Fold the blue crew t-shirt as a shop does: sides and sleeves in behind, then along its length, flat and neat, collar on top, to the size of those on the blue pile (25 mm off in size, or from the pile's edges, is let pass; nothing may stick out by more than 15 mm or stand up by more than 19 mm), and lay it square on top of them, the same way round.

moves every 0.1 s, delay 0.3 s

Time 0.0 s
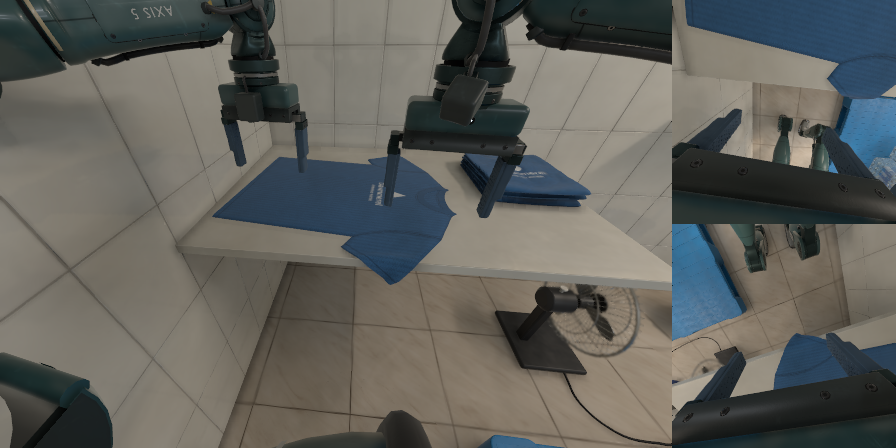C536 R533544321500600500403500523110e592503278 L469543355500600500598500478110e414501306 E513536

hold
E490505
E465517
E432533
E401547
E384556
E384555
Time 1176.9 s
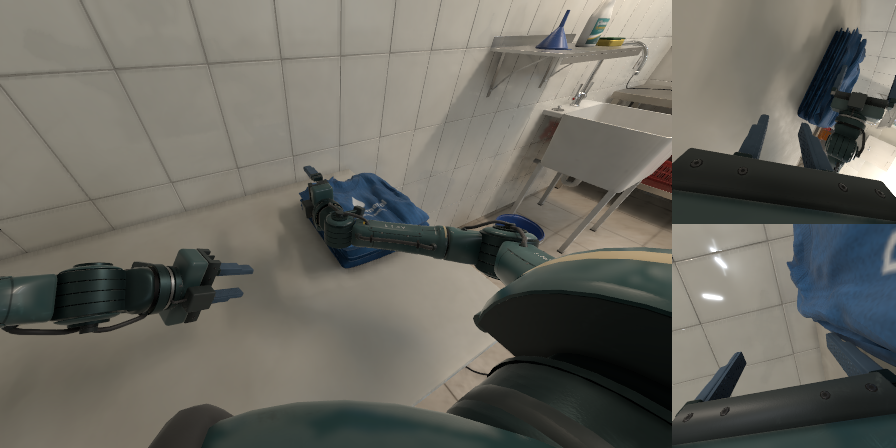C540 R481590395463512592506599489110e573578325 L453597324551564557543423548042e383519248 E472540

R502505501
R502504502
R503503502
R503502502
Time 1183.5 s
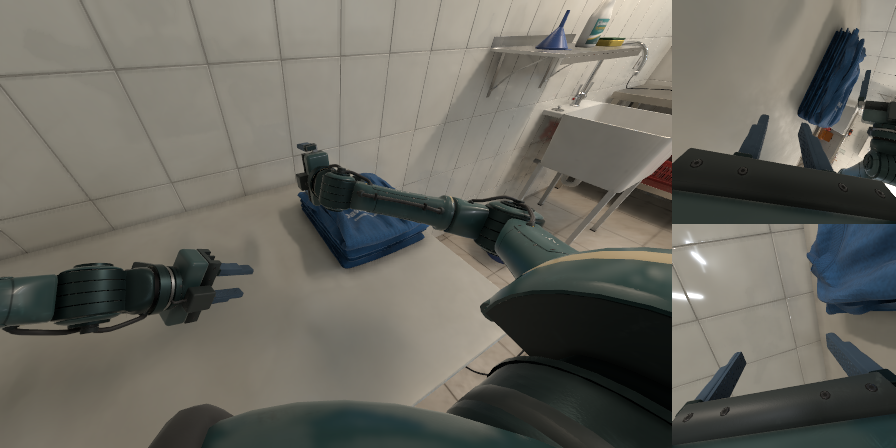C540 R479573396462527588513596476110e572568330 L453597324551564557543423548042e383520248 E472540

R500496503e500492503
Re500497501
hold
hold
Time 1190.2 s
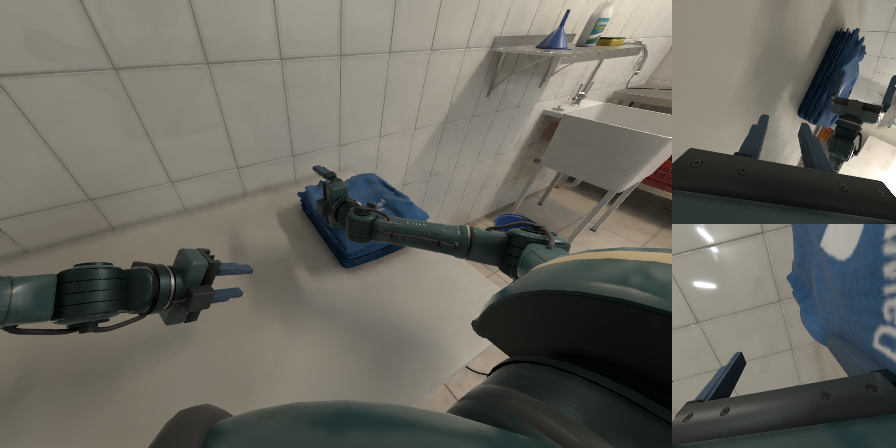C540 R486588397453513587506599489110e582576322 L453597324551564557543423548042e383519248 E472540

R499484507498500498500
R498484511497500498500
R498485515497500499500
R497487517497500499500
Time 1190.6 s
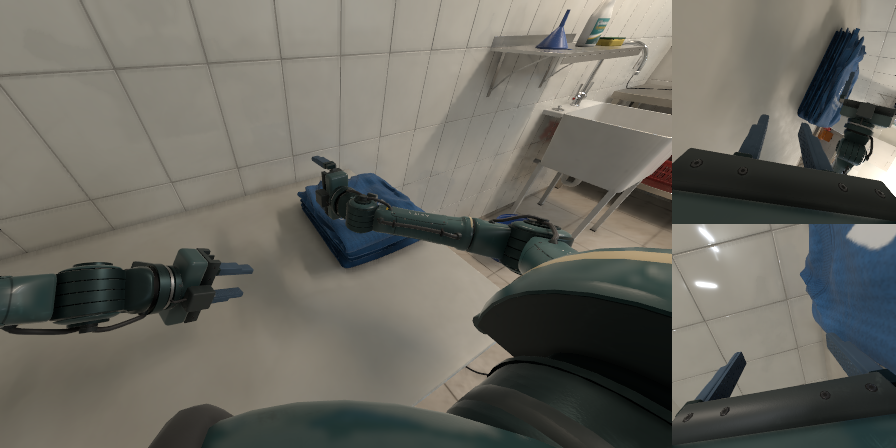C540 R486581398453514587507599488110e582572324 L453597324551564557543423547042e383519248 E472540

R496489518497500498500
R496491518497500498500
R496494517
R496496517499500499500
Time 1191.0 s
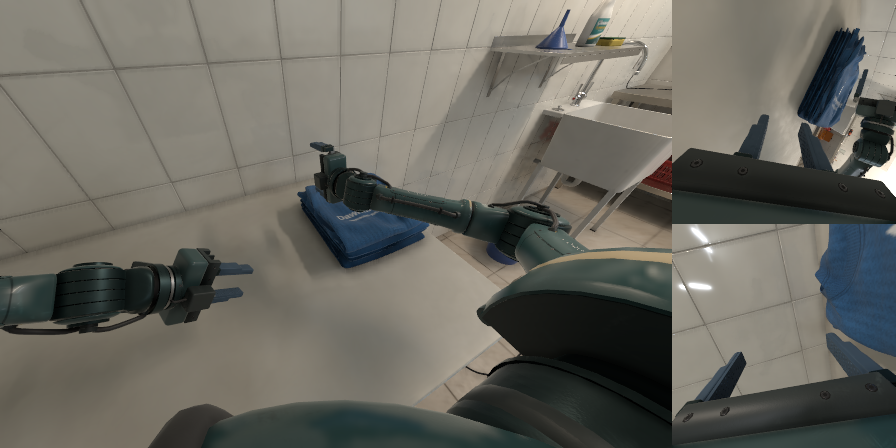C540 R485575405453519586509598483110e578567328 L453597324551564557543423548042e383519248 E472540

R496496517
R496497516499500500500
R496498516
R496499515499500499500
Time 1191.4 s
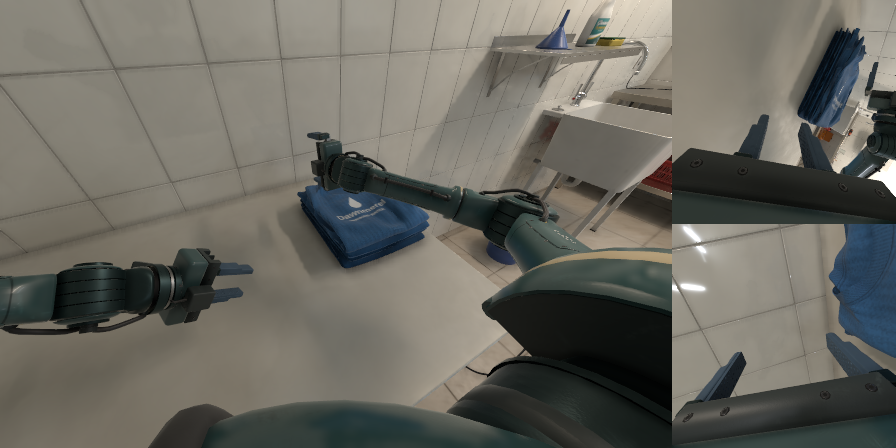C540 R483572413454522586511598481110e574565331 L453597324551564557543423548042e383519248 E472540

R496499513499500499500
R497499511
R497499509
R499500505
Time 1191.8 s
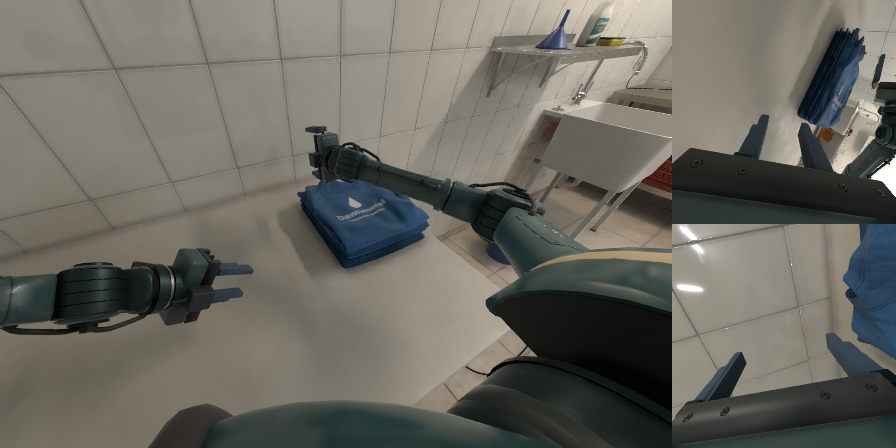C540 R482572419454524586511597479110e569563333 L453597324551564557543423548042e384519248 E472540

hold
hold
R498503503499500499500
R496507507498500499500
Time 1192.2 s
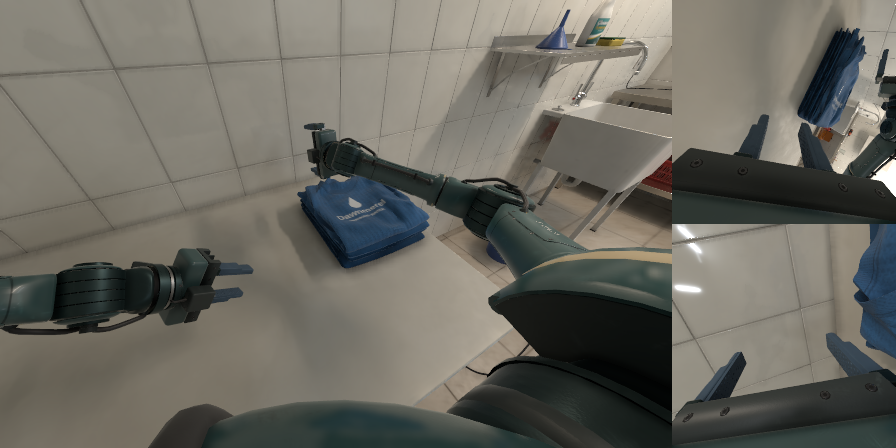C540 R481571423454524586511597479110e567563333 L453597324551564557543423548042e384519248 E472540

R495508508498500499500
R496508507498500499500
R497508506
R497508505498500499500
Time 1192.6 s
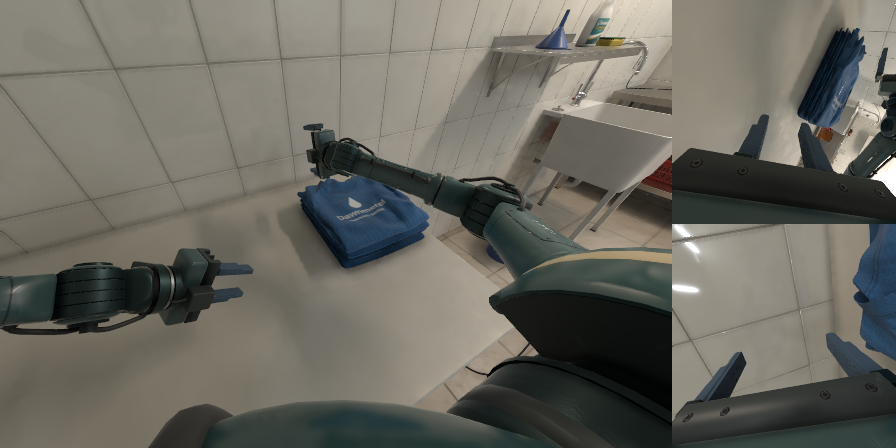C540 R480573425454526585512597477110e565563334 L453597324551564557543423548042e384519248 E472540

R498509504
R498508504498500499500
R499509503
R499508502499500499500
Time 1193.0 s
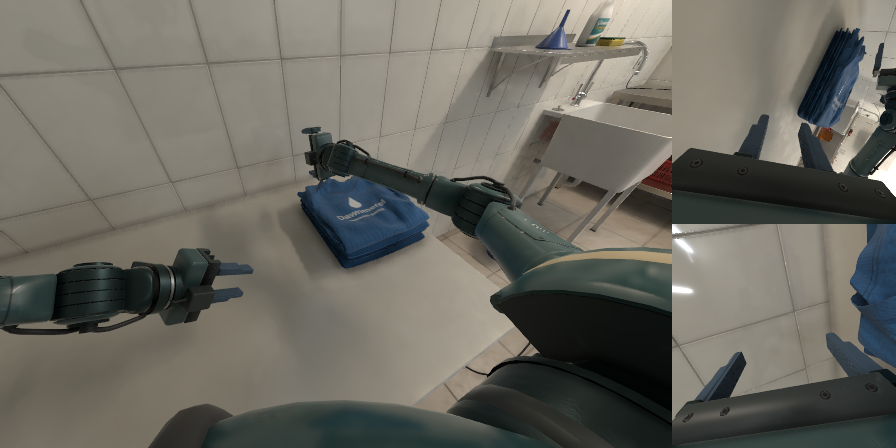C540 R478577427455529584513596475110e562563335 L453597324551564557543423548042e383519248 E472540

R499510501
R499510501
R499510501
R500510500
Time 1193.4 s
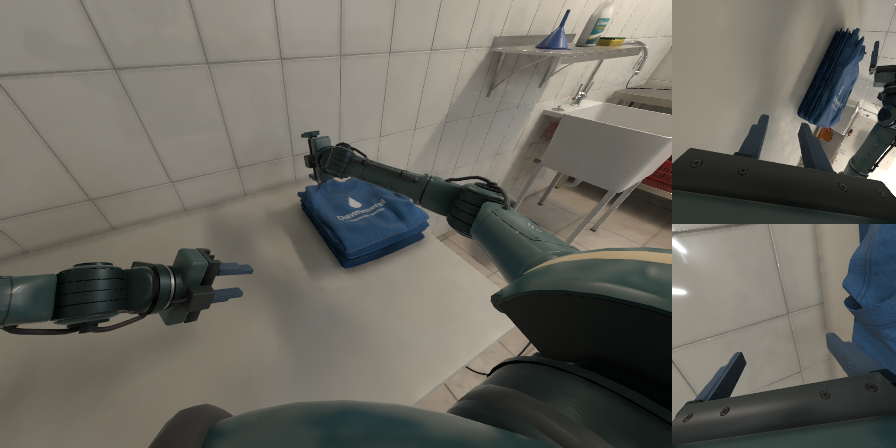C540 R478581428455531584515595473110e560563335 L453597324551564557543423548042e383519248 E472540

R500510500
R500509500
R499508500
R499507500
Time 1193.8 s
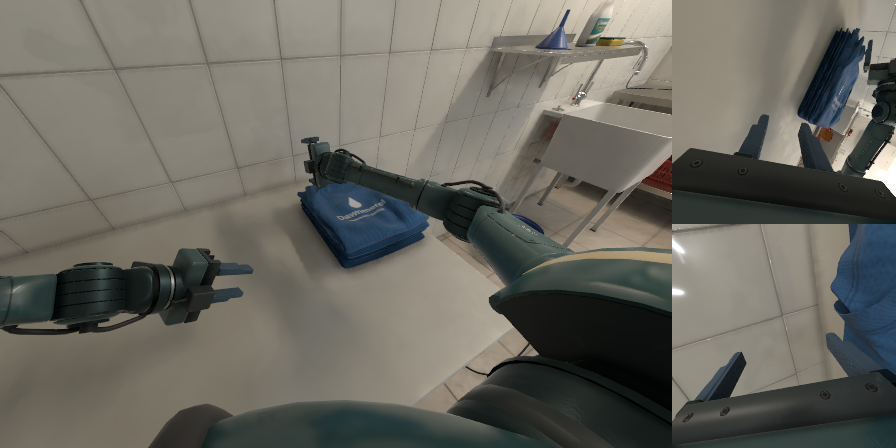C540 R477585429455531584515595473110e559566334 L453597324551564557543423548042e384519248 E472540

R499506500
R499506500
R498506499
R497505499
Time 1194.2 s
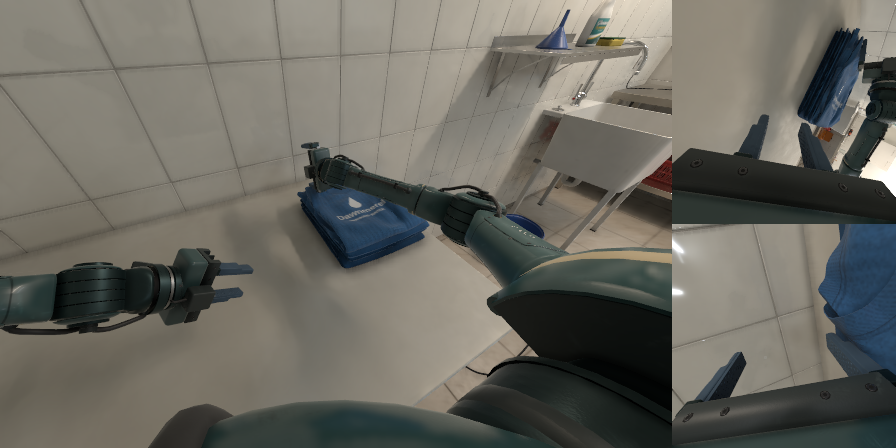C540 R477588429455531584515595473110e558567334 L453597324551564557543423548042e384519248 E472540

R497504499
R497503499
R497502499
R497502499
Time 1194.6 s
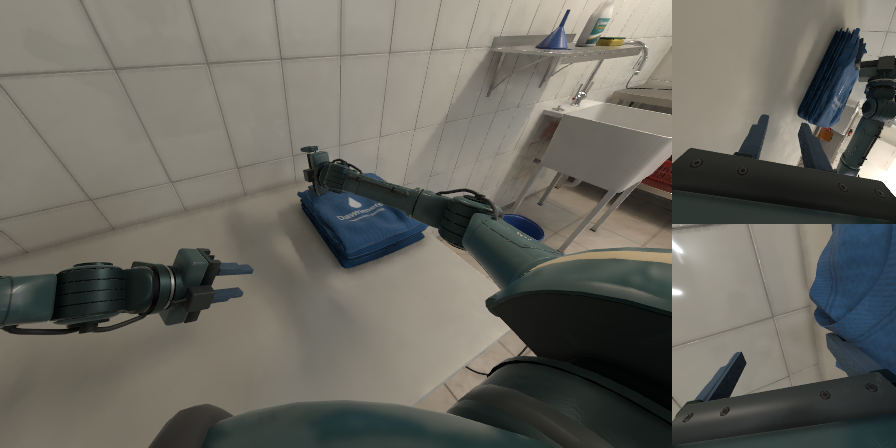C540 R476591428455531584515595473110e557569334 L453597324551564557543423548042e383519248 E472540

R497502498
R496502498
R495501498
R495501498
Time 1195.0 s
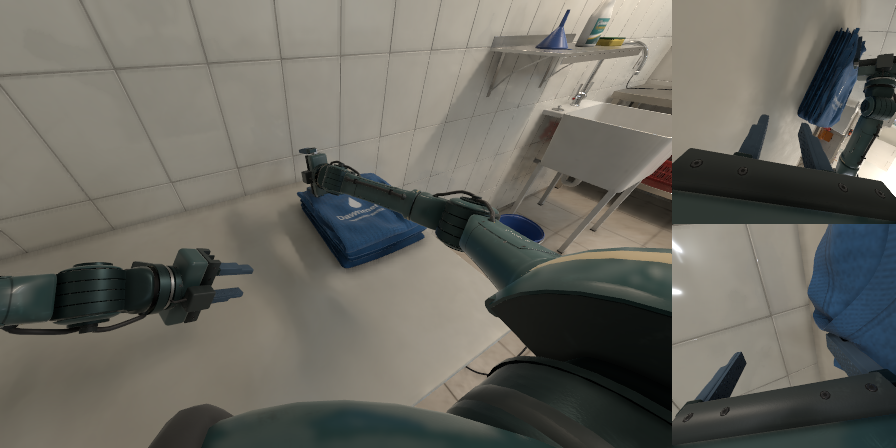C540 R475592428455531584515595473110e556570333 L453597324551564557543423548042e383519248 E472540

R495501498
R495501498
R497501499
hold
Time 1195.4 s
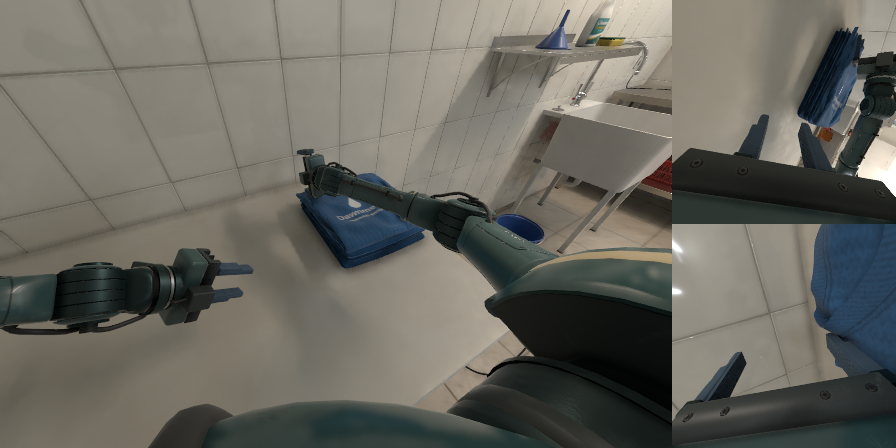C540 R473592427455531584515595473109e555570333 L453597324551564557543423547042e383519248 E472540

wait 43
R499501500
R499502500
R500503500
R500503500
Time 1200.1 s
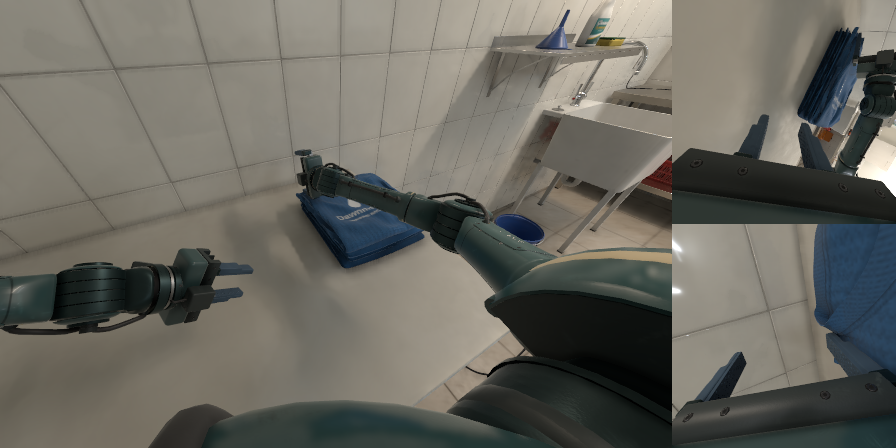C540 R472592427455531584515595473109e554570333 L453597324551564557543423547042e383519248 E472540

hold
R499503500
hold
R500504500
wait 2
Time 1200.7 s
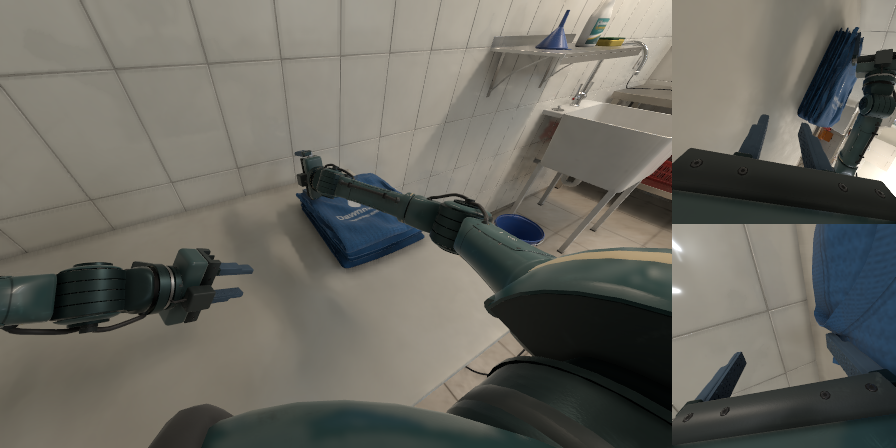C540 R472593427455531584515595473109e554571333 L453597324551564557543423547042e383519248 E472540

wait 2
R500499500
R500496500
R500493500
R500488499
R500485499499500501500
R501484499
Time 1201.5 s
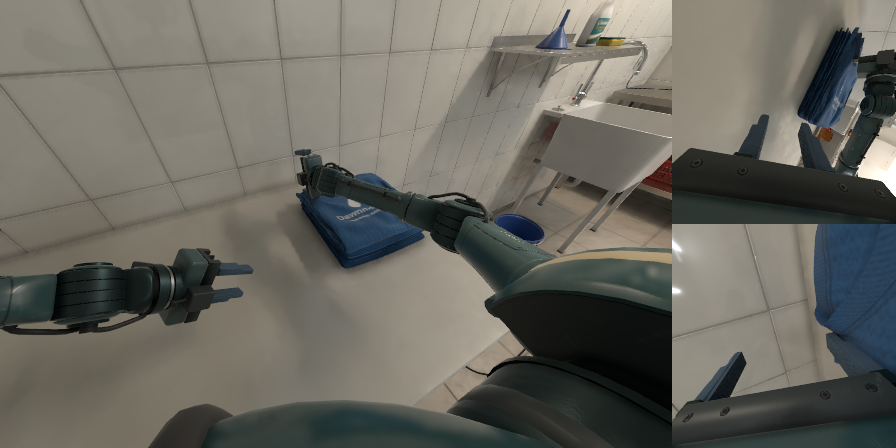C540 R472591426455531584515595473110e554570333 L453597324551564557543423548042e383519248 E472540

R501484499
R500483498500499499500
R500483496499499499500
R500483495
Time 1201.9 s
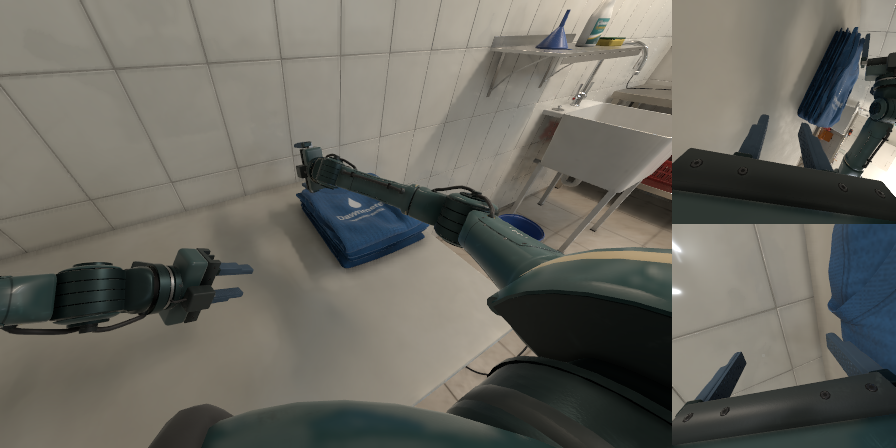C540 R472584426455531583514595472110e556566335 L453597324551564557543423547042e383519248 E472540

R500484494499500500500
R499485494499500499500
R500486495
R500489495
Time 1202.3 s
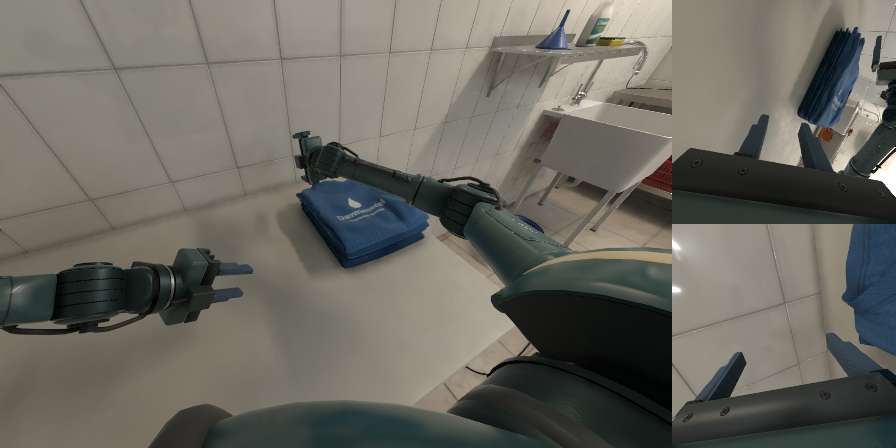C540 R472577424454533583515594471110e558563335 L453597324551564557543423547042e383519248 E472540

R500490495499500500500
R499493496
R499496498
hold
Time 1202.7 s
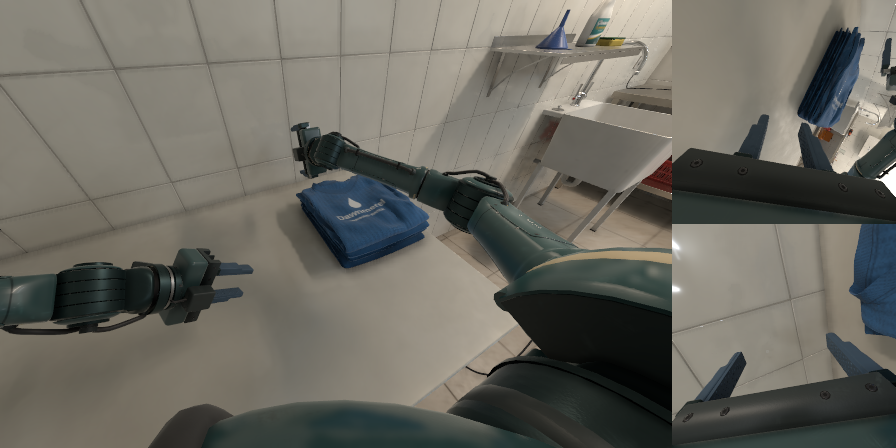C540 R472572421455534582516594470110e559560336 L453597324551564557543423548042e383519248 E472540

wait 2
R500501500
R498503500500501500500
R497504500
R496505500501501500500
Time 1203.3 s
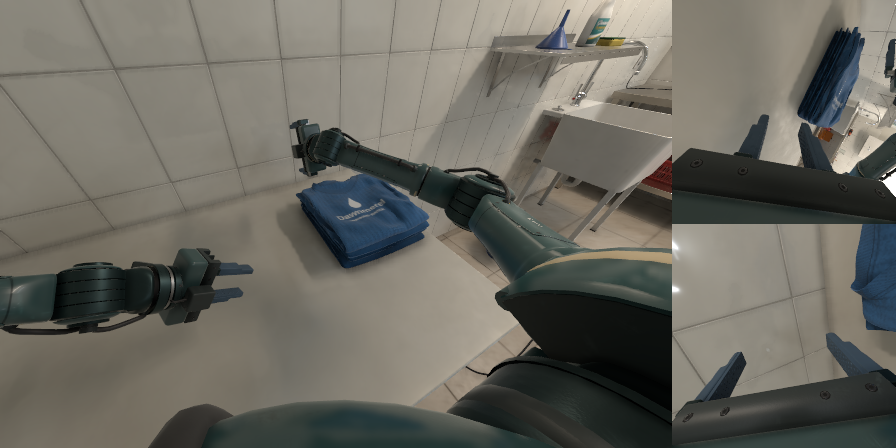C540 R472571421455535582516594469110e559560336 L453597324551564557543423548042e383519248 E472540

R497504501
R496504501
R496504500501501500500
R496504500
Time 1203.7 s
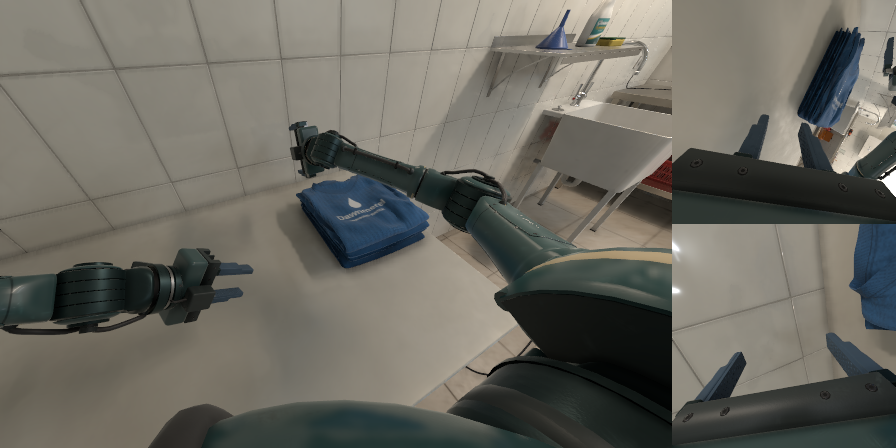C540 R470573421456534583516594470110e557561336 L453597324551564557543423548042e383519248 E472540

R497504500
R497504500500501500500
R497505500
R497504501501501500500
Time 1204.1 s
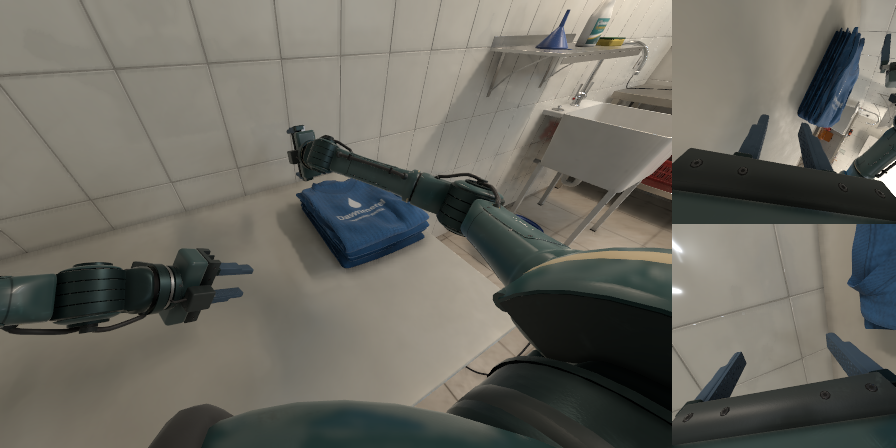C540 R469574421457533584516594471110e556562336 L453597324551564557543423548042e384519248 E472540

R497504501
R496505500501501500500
R497504500
R497504501501501500500
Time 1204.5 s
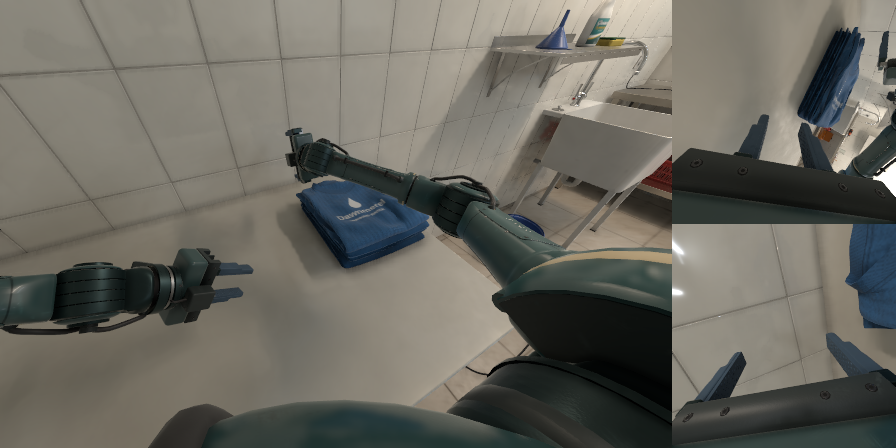C540 R467576421458533585515595471110e554564336 L453597324551564557543423548042e383519248 E472540

R497504501
R497505500500501500500
R498505500
R498505500501501500500
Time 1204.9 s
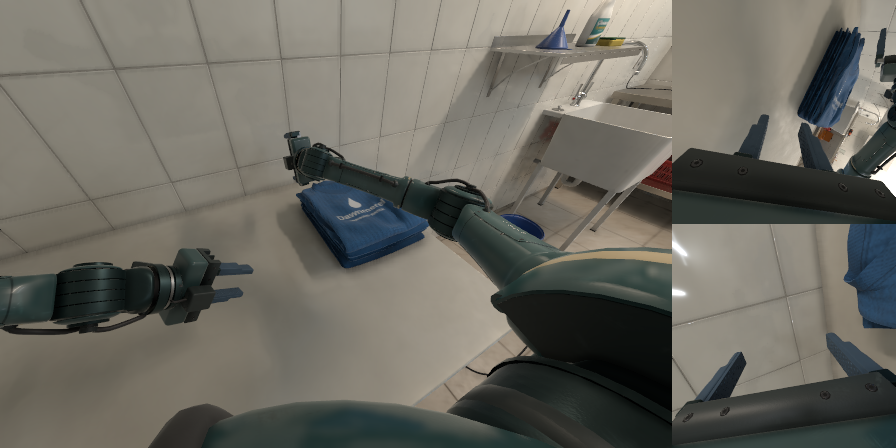C540 R466578422459531586515595472110e552565335 L453597324551564557543423548042e383519248 E472540

R498505501501501500500
R498505501501501500500
R498505501501501500500
R499506501501501500500
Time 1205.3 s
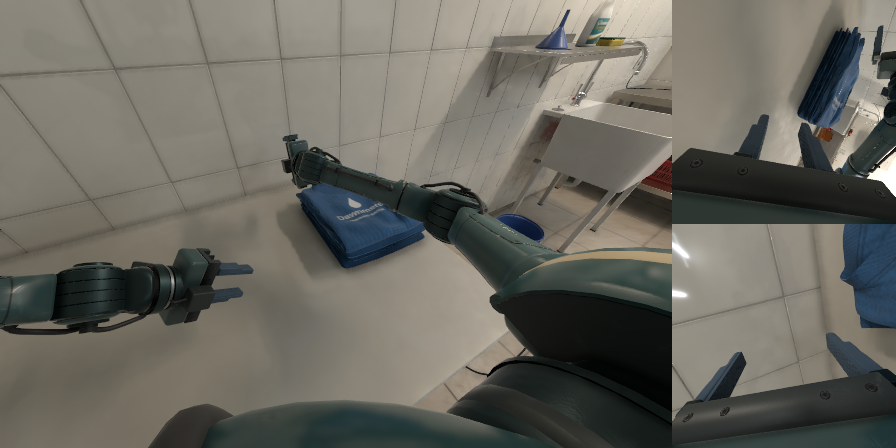C540 R465580422460531586515595473110e550567335 L453597324551564557543423548042e383519248 E472540

R499505501501501500500
R499505501501501500500
R499506501
R500506501
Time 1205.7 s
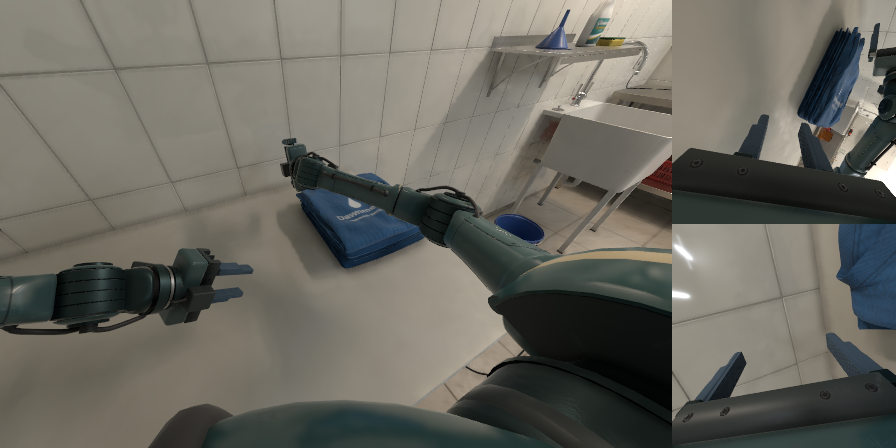C540 R464583422462530587514596474110e548568334 L453597324551564557543423548042e384519248 E472540

R500505501
R500505501
R499505500
R500506501
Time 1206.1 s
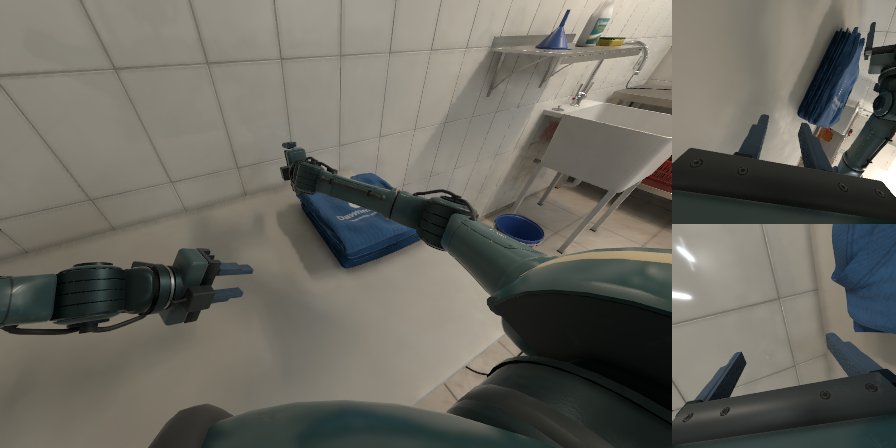C540 R464585423462529588514596474110e548569334 L453597324551564557543423548042e383519248 E472540

R500506501501501500500
R500506501
R500505501
R500505501500500501500
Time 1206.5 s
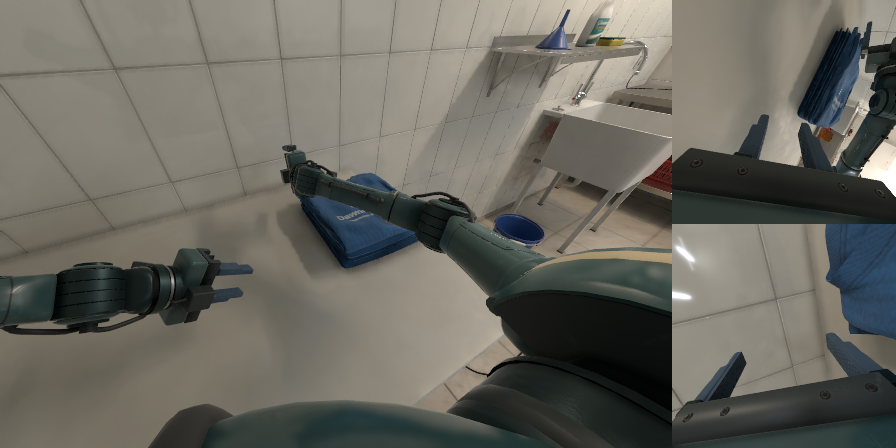C540 R464588423462529588514596475110e547571333 L453597324551564557543423548042e384519248 E472540

R500506501
R501506501
R501505501
R502505501
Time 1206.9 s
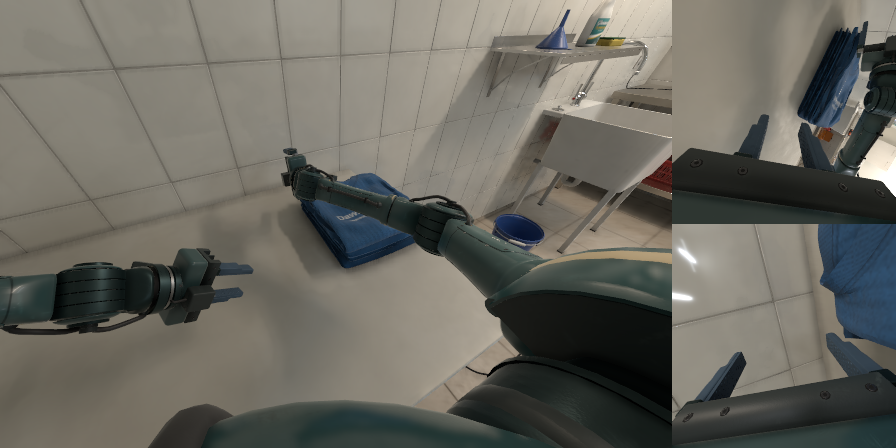C540 R464590423463528588513596475110e546572333 L453597324551564557543423548042e383519248 E472540

R502505501
R503504501
R504504502
R504503502
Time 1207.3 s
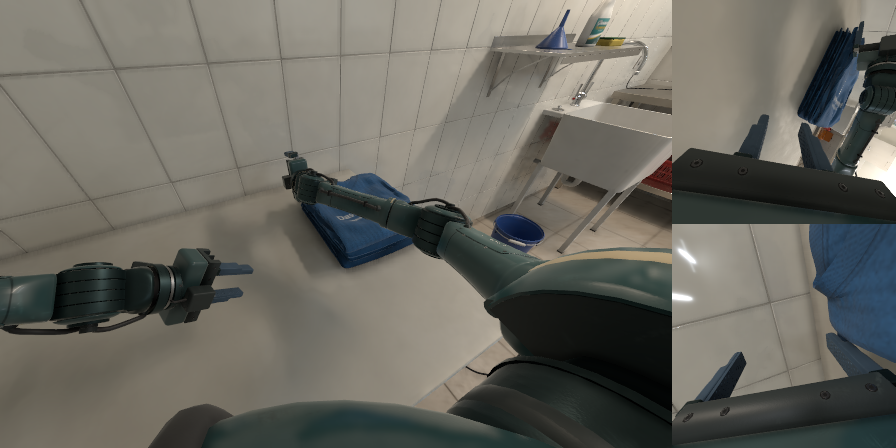C540 R464592424463528588513596475110e546573332 L453597324551564557543423548042e384519248 E472540

R504501502
R504501502
R505501503
R505501503
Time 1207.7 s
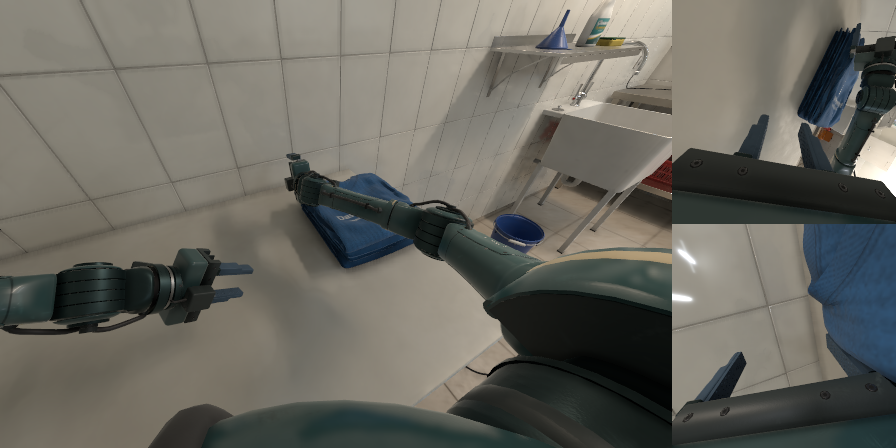C540 R466594424462528588513596475109e547573332 L453597324551564557543423547042e383519248 E472540

R506501503
R506501503
R506501503
R505501503
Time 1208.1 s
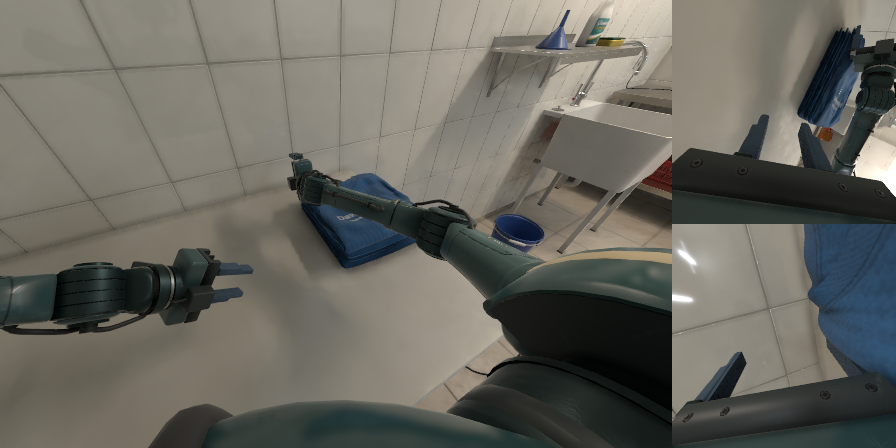C540 R468594425462528588513596475109e548573332 L453597324551564557543423547042e383519248 E472540

R505501503
R505501504
R506501504
R505501503
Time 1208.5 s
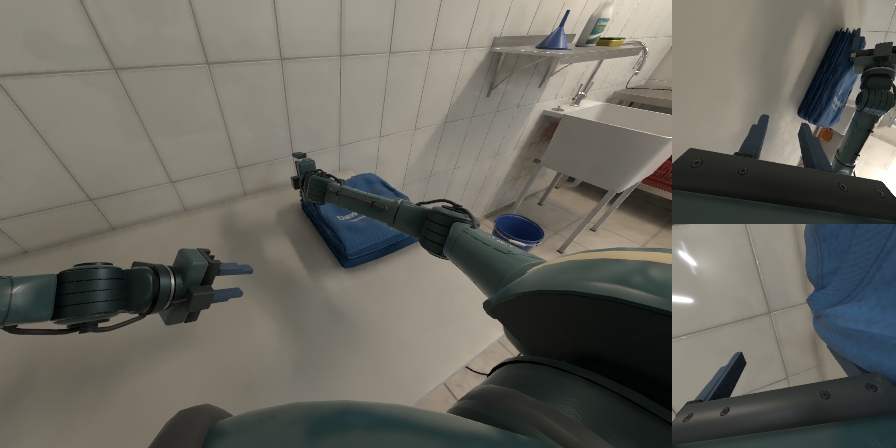C540 R470594427462528588513596475109e550573333 L453597324551564557543423547042e384519248 E472540

R503501502
hold
hold
hold
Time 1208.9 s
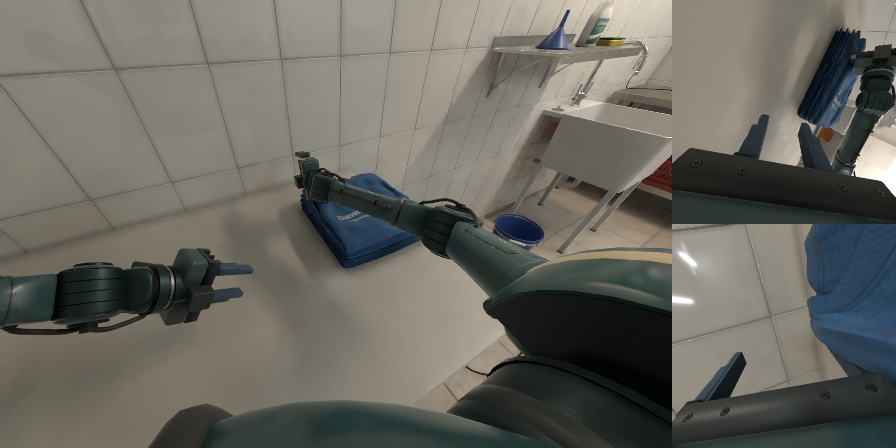C540 R472594428462528588513596475109e551573333 L453597324551564557543423547042e383519248 E472540

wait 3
Re501497501
R500500500
R500499500
R498498499501499499500
